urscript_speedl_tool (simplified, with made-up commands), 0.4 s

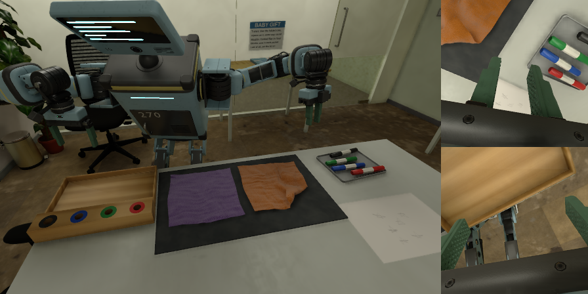R -489 391 634, -1 100 0, -100 -1 8, 110. L 336 376 739, 9 99 -14, 87 -1 49, 32. Base. Camera 1351, -1 55 83, 100 2 0

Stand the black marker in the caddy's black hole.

right: speedl(in_tool([0.000, 0.000, 0.000, 0.00, 0.00, 0.00]), a=5)
right: rq_move(0)
left: speedl(in_tool([-0.007, 0.094, 0.054, -0.14, -0.02, -0.64]), a=5)
left: rq_move(182)
set_base([0.000, 0.000, 0.000])
